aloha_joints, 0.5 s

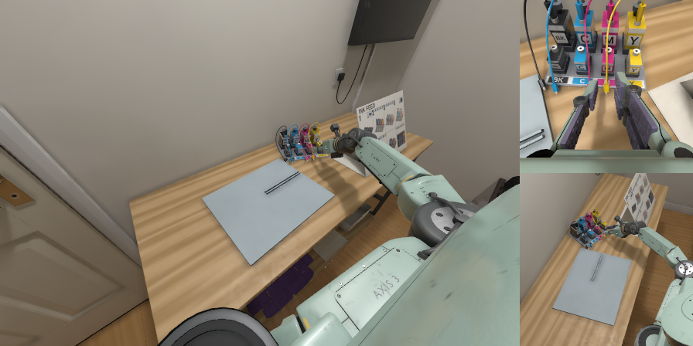R joints 102 103 -102 73 -55 34 -24, 653 -631 85, 74 -25 -63, -32 -95 0, 25. Torso joints 589. Base. Head -32 41. Camera 228 -44 527, 64 -39 -66, -52 -85 0
[1.779, 1.790, -1.786, 1.266, -0.968, 0.588, -0.420, 0.21, 0.589, 0.000, 0.000, 0.000, -0.551, 0.719]

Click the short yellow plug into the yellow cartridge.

[1.703, 1.783, -1.829, 1.183, -0.977, 0.649, -0.408, 0.21, 0.589, 0.000, 0.000, 0.000, -0.551, 0.719]
